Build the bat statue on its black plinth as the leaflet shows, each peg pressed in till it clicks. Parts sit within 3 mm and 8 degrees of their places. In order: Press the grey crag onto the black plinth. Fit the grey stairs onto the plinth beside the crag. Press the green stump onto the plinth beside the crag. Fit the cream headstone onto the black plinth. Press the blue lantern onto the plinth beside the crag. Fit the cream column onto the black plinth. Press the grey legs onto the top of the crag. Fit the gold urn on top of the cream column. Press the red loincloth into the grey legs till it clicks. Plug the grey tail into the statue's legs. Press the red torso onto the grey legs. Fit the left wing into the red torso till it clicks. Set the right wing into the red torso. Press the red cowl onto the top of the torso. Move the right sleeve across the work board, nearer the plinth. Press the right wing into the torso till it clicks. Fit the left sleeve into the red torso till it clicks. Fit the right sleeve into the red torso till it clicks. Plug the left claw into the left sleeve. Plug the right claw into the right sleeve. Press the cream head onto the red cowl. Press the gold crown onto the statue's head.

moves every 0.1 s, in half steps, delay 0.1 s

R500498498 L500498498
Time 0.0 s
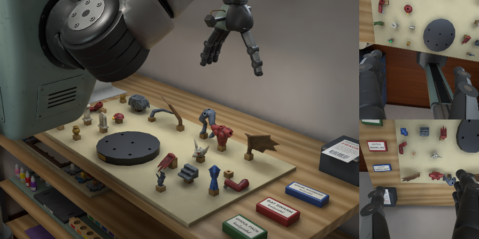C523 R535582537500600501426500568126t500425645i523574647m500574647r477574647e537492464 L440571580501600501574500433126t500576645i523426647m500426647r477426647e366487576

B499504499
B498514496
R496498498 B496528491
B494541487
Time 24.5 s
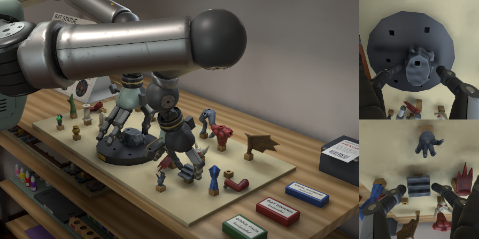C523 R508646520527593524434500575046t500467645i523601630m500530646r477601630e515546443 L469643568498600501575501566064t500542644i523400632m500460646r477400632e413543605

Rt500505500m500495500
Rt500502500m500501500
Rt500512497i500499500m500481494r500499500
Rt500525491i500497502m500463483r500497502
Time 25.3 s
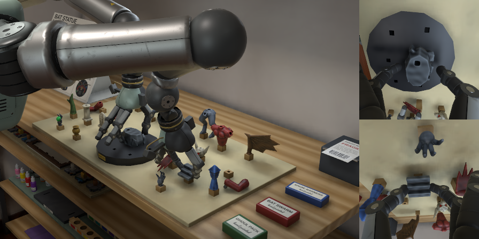C523 R508646520527593524434500575035t500473644i523593637m500525646r477595636e515546443 L469643568498600501575501566064t500542644i523397629m500460646r477397629e413543605

Ri500497502r500495503
R498498500 L498496500
R498490500 L498484500
R496478500 L496468500
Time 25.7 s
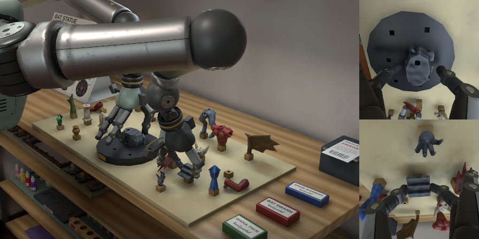C523 R508646520527593524434500575035t500473644i523587641m500525646r477591638e515546443 L469642568498600501575501566064t500542644i523397629m500460646r477397629e413543605

R492464503 L491452505e489450495
R483454510 L482444516502500502500e482440498
R461460525 L462454539504500502500e466456516
R438472541498500500500 L441472561504500504500e448474536
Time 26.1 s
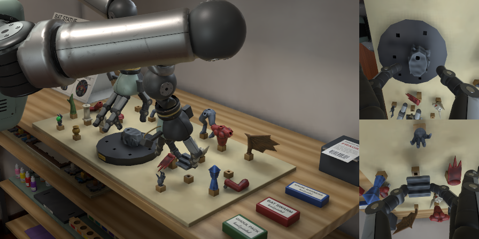C523 R506638522527593524434500575035t500473644i523587641m500525646r477585643e515542443 L467632570498600502575500566064t500542644i523397629m500460646r477397629e410534605

R424480553 L430484574502500504500e439484543
R416486558 L430490574502500504500e436488542
R414492556 L432494570504500504500
R414494554e470480622 L431494568506500503500
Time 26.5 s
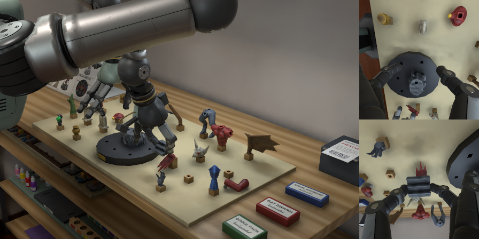C523 R489635534527594523434500575035t500473644i523587641m500525646r477585643e514536465 L452629586496600504575500566064t500542644i523397629m500460646r477397629e397529614

R414498554e461484619 L431498566504500504500
R414500556e451482616 L429500569505500506500t500498500m500502500
R420504554e447486603 L432502570505500506500t500495500m500505500
R425506549502498502500e442484587 L434502570504500504500t500491500m500509500
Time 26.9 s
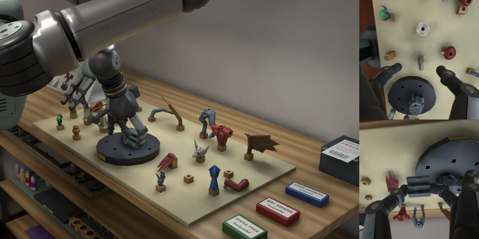C523 R470635546527594523434500575035t500473644i523587641m500525646r477585643e505531493 L437629602493599508575500566063t500541644i523397629m500460646r477397629e382528621

R438510539e442482571 L433504568504500504500t500489500m500511500
R449512530e450492558 L433506566506500503500t500489500m500512500
R464516520e470508540 L437510562506500503500t500489500m500510500
R479516512e487518524 L446514555504500504500t500492499i500502502m500512497r500502502
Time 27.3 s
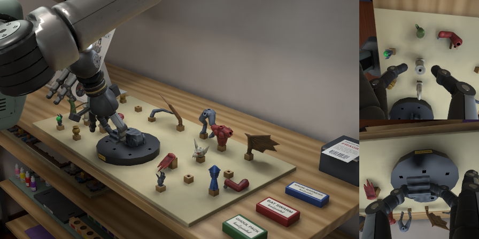C523 R457638555526593524433500574035t500473644i523587641m500525646r477585643e492528510 L423631617491599511575500566040t500531644i523397629m500473646r477397629e367529626

R492510503 L458516541504500504500t500500501i500500499m500501500r500500499
L473518527t500499501m500501501
L487510512502500502500t500498500i500500499m500503500r500500499
Lt500485495i500501500m500522492r500501500
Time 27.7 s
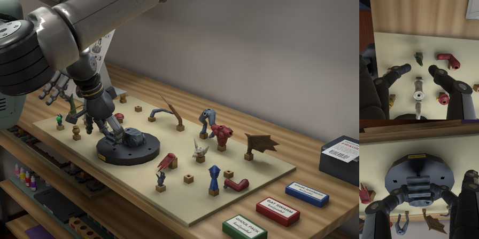C523 R456640556526594524433499574035t500473644i523587641m500525646r477585643e490530513 L414635626489599513575500566032t500527645i523400632m500477646r477400632e358532628

Lt500499500i500497497m500499500r500497497
Lt500501501i500498498m500494502r500498498
Li500494495r500494495
hold
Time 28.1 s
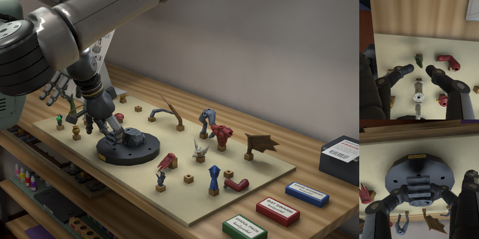C523 R456640556526594524433499574035t500473644i523587641m500525646r477585643e490530513 L414635626489598513575500566024t500523644i523403634m500481646r477403634e358532628

L500498496i500494494r500494494
R502500496 L501498494i500497497r500497497
hold
Li500497497r500497497
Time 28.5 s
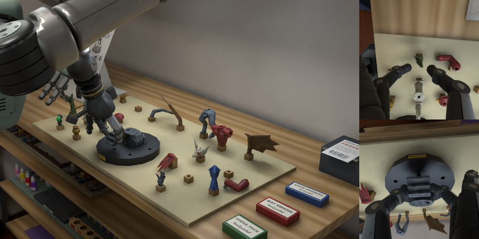C523 R456640556526594524433499574035t500473644i523587641m500525646r477585643e490530513 L414635626489598513575500566028t500524645i523400631m500478646r477400631e358532628

R500498496
hold
R500500498
R500504502498502500500
R500508502
R500508500
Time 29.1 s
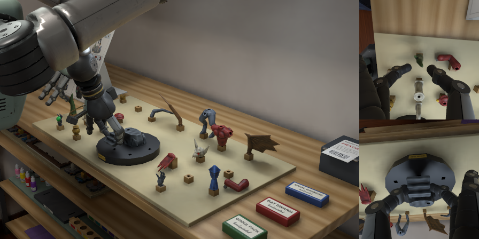C523 R456640556526594524433499575035t500473644i523587641m500525646r477585643e490531513 L415635626489598513575500566028t500524645i523400631m500478646r477400631e358532628

R498506498
R498504496
R500504496
hold
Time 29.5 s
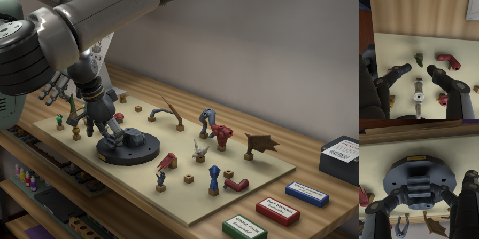C523 R456642557526594523434500575035t500473644i523587641m500525646r477585643e490532514 L415635626489598513575500566028t500524645i523400631m500478646r477400631e358532628

R500502498
hold
hold
R500496498
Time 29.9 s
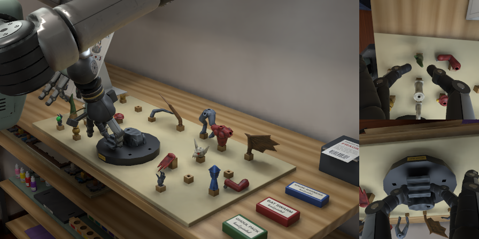C523 R456642557526594523434500575035t500473644i523587641m500525646r477585643e490532514 L414635626489598513575500566028t500524645i523400631m500478646r477400631e358532628

R500490498
R500492498502500498500
hold
R500500498502500498500
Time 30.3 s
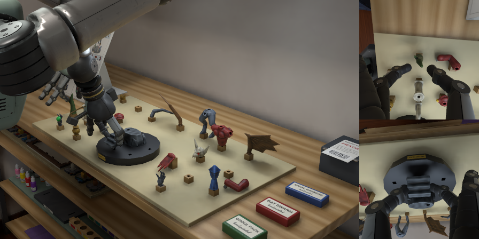C523 R456641557526594523434500575035t500473644i523587641m500525646r477585643e490531514 L415635626488598513575500566028t500524645i523400631m500478646r477400631e358532628

R500502498
R500504496
R500504496
R500504498
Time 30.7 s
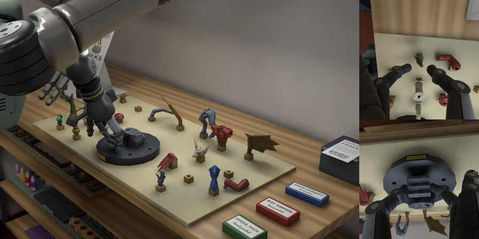C523 R456642557527593524434500575035t500473644i523587641m500525646r477585643e489532515 L414635626489598513575500566028t500524645i523400631m500478646r477400631e358532628

R500502498
hold
hold
R500506496
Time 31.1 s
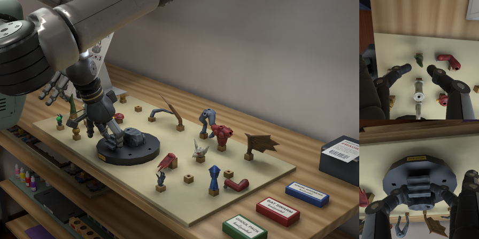C523 R456643557527593524434500575035t500473644i523587641m500525646r477585643e489533515 L415635626489598513575500566028t500524645i523400631m500478646r477400631e358532628

R500512496
R500514496
R500516496
R499514494
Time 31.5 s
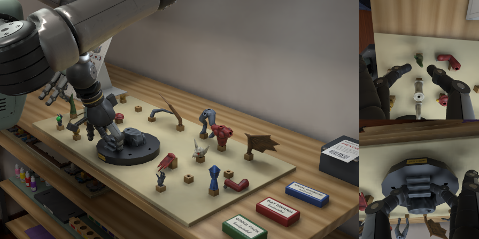C523 R456645557527593524434500575035t500473644i523587641m500525646r477585643e489534516 L415635626489598513575500566028t500524645i523400631m500478646r477400631e358532628

R499518494
hold
hold
R499508494
R499502494
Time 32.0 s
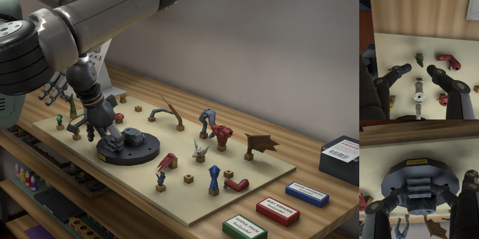C523 R456646557528593525434500575035t500473644i523587641m500526645r477585643e490535516 L414635626489598513575500566028t500524645i523400631m500478646r477400631e359532628

R498496496
R498492496
R498492496
hold
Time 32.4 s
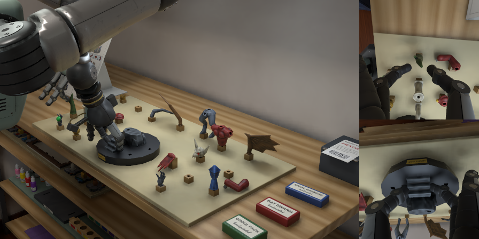C523 R456645557527593524434500575035t500473644i523587641m500525646r477585643e490535515 L415635626488598513575500566028t500524645i523400631m500478646r477400631e358532628

hold
R498496496t500518494i500501499m500473490r500502499 L498512498
R500498496t500501500i500501500m500499500r500501500 L494526503
Rt500499500m500500501 L494530505
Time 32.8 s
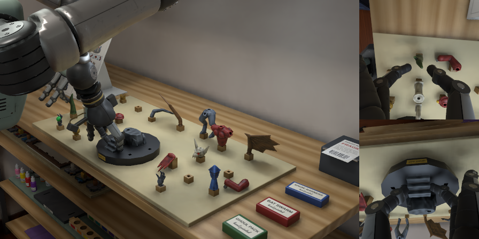C523 R456645557527593524434500575036t500473644i523586642m500526646r477585643e490535516 L414637626488598513575500566028t500524645i523400631m500478646r477400631e358533628

Ri500501499m500500499 L496524502502500500500
Rt500499500m500499500r500499500 L498520500
Rm500500499r500501500 L498514500
Rt500495500i500503499m500504500r500503498 L498506498
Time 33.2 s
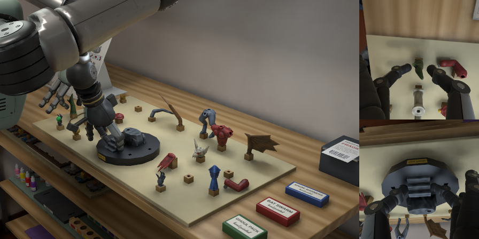C523 R456645556527593524434500575040t500470645i523587641m500528646r477584643e490535515 L414642627488598514575500566028t500524645i523400631m500478646r477400631e359536629

Rt500491500i500510493m500508500r500511493
Rt500492500i500510492r500512492
Rt500496500i500506496m500504500r500510493 Lt500496500i500498498m500503500r500498498
Rr500506495 Lt500495500m500505500
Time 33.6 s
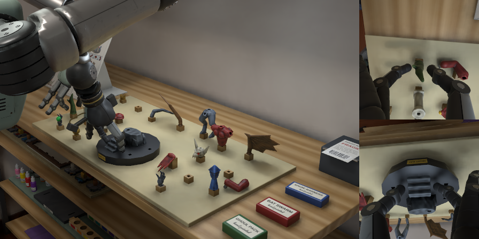C523 R456645556527593524434500575054t500464645i523593637m500535646r477595636e490535516 L413643627488598514575500566028t500524645i523400631m500478646r477400631e359536629

Ri500509493r500504496 Lt500495500
Ri500506495r500505495 Lt500495500m500505500
Ri500506495 Lt500495500i500497497m500505500r500497497
Lt500495500m500505500
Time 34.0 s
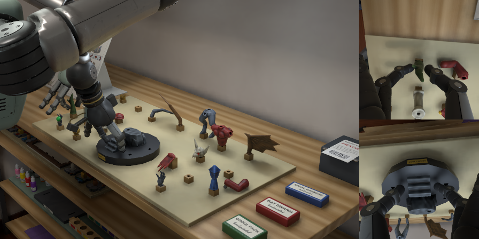C523 R456645556527593524434500575054t500463645i523601631m500535646r477600631e490535516 L413643627488598514575500566017t500518645i523401632m500484647r477401632e359536629

Rr500502499 Lt500495500m500505500
Lt500495498m500508497
Lt500483492i500499499m500526486r500499499
Lt500472484i500502502m500541472r500502502
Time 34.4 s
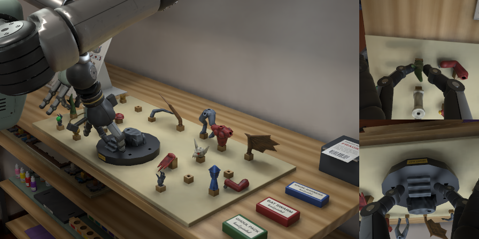C523 R456645556527593524434500575054t500463645i523602629m500535646r477603629e490535516 L413643627488598514575499566011t500515645i523401633m500486647r477401633e359536629

Lt500469481i500505504m500544467r500505504
Lt500469481i500506504r500506504
Li500506504m500544468r500506504
Lt500470482i500505504r500505504
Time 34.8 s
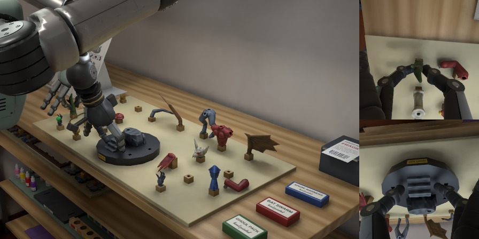C523 R456645556527593524434500575054t500463645i523602629m500535646r477603629e490535516 L413643627488598514575500566008t500513644i523408637m500487646r477408637e359536629

Li500507504r500507504
R497492494 L500492498
R493478491 L500482498
R490462487498498500500e495466491 L500464496i500504502r500504502e497478494
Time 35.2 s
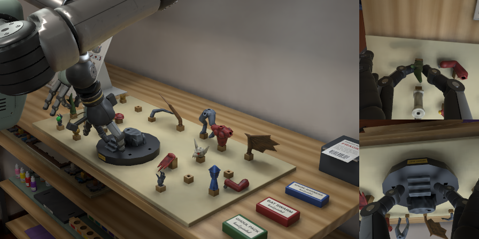C523 R456644556527593524434500575054t500463645i523602629m500535646r477603629e490534515 L413642627488598514575500566008t500513644i523415642m500487646r477415642e359536629

R490446483496494498500 L502450496i500505502r500505502
R500442480492486497500 L509438489
R517448474487478495500 L519428476i500504502r500504502
R535456468483474496500 L540428459e539442473
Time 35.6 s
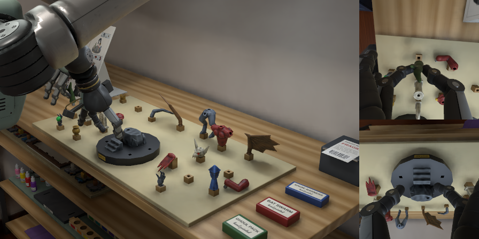C523 R455633553527594522428505569054t500463645i523602629m500535646r477603629e489526512 L414631626489598514575499566008t500513644i523420644m500487646r477420644e357531627

R544466465481472494500 L556440443498500502500e567440466
R550474462481470494500 L569456432e582456464
R550478464481470496500 L574476425498500502500e590462459
R548482466482470498500 L572492425e592476457
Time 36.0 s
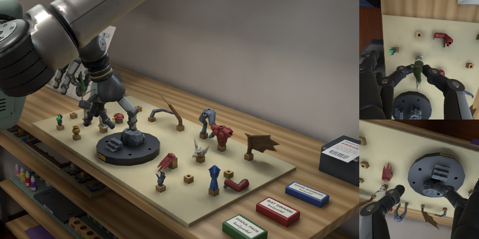C523 R465626545527595515415516550054t500463645i523602629m500535646r477603629e494519500 L427619613488598514575500566008t500513644i523421645m500487646r477421645e369519621

R548486466482470498500 L572502425e592494461
R550488466481470496500t500503500m500497500 L574512423498500500500e592510463
R552490466479470496500t500505500m500495500 L574522423498500500500e594520459
R550492466480470498500 L568530430
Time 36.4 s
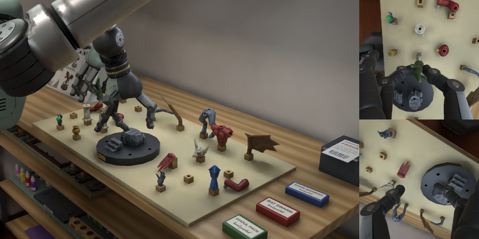C523 R476623538526596507406523527052t500464645i523602629m500534646r477603629e500516489 L444621597486598513575502566008t500513644i523422645m500487646r477422645e389517612

R551492468482470500500t500505500m500495500 L563538436498500500500
R548494466482470500500t500505500m500495500 L552542446
R550496466482470500500m500495500 L539546457
R549498468482470502500t500503500m500495499e508498469 L523540475
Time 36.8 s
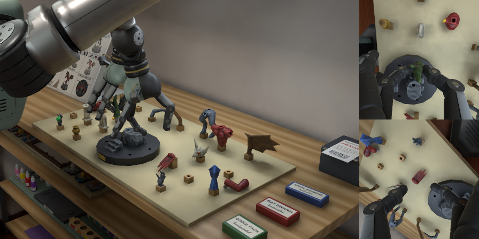C523 R488622530525597499403525501041t500470645i523602629m500528646r477603629e503516479 L457630584486598512575503566008t500513644i523422645m500487646r477422645e406523603

R549498470482470502500t500513497i500498502m500481494r500497502 L511534487
R549500470482470502500t500502500i500500499m500499500r500500499 L502524496
R549502468482470502500t500507498i500499501m500491498r500499501 L498510500500500500500
R550504466482470504500t500496501i500502498m500509503r500502498
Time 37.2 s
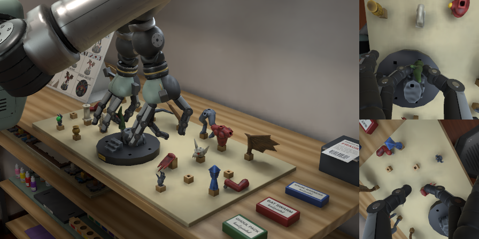C523 R499623523524597491405521475025t500476644i523601631m500519644r477601630e505516472 L460637581486598512575503566008t500513644i523422645m500487646r477422645e412529601

R550508466482470504500 L498498498
R550512466482470504500
R552516466483470506500r500503497e503506492
R549520468483472506500r500504496e504508498
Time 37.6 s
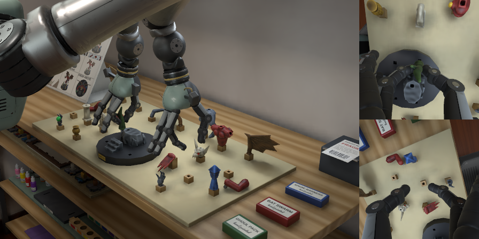C523 R511625515523596483413513452034t500474644i523601631m500525646r477599633e507518467 L460637581486598512575503566008t500513644i523422645m500487646r477422645e412529601

R543524471485474506500r500504496
R531526476487478506500r500504496
R520526484490482503500r500504496
R509518491494488501500r500504496
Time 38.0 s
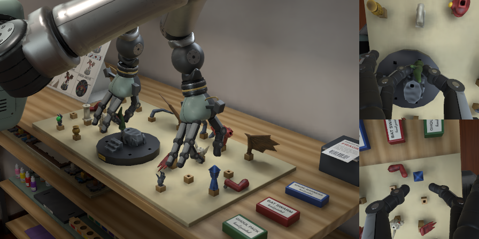C523 R520631509522595477423502436035t500473644i523601631m500526646r477599633e508521466 L460637581486598512575503566008t500513644i523422645m500487646r477422645e412529601

R502506496
R498500498
R496498498500500500500
Rr500504496
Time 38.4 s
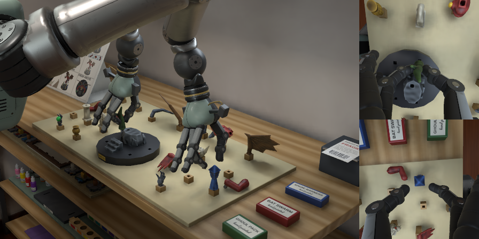C523 R521633508523594476425501433035t500473644i523601631m500526646r477598633e509522467 L460637581486598512575503566008t500513644i523422645m500487646r477422645e412529601

hold
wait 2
R494498503r500504496 L494498503
hold
hold
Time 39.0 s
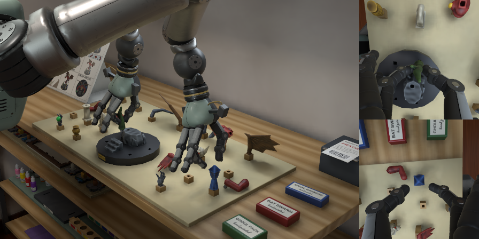C523 R521633508522594476425501433035t500473644i523601631m500526646r477598633e509522467 L459637581486598512575503566008t500513644i523422645m500487646r477422645e412529601

hold
R498498500r500504496 L498502502498500502500
L498506502496500504500
Rr500506494 L498508500
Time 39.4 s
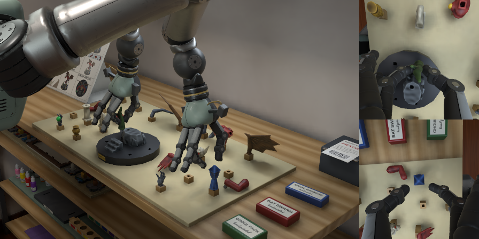C523 R521633509522594476425501433035t500473644i523601631m500526646r477598633e509522467 L459637582484598511575505566008t500513644i523422645m500487646r477422645e412529601

L498506500
L498504500
Rr500504496 L498504500
hold
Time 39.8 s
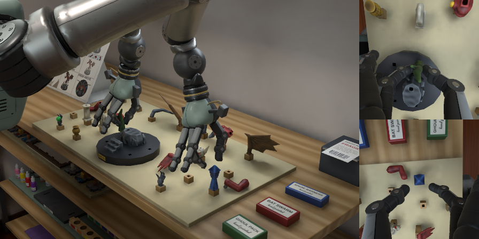C523 R521633509522594476425501433035t500473644i523601631m500526646r477599632e509522467 L460639582483598510575506566008t500513644i523422645m500487646r477422645e413531601

L496502500
L496502500
hold
Rr500504496
